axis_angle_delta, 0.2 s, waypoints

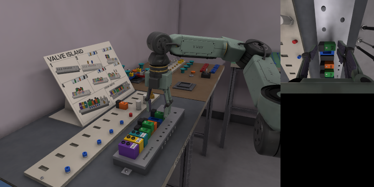R 600 -113 73, 0 -1 -100, -100 0 0, 61. Base. Camera 333 535 425, 43 -82 -38, -89 -46 -2

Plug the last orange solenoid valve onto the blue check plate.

position: 0.6 -0.2 1.5
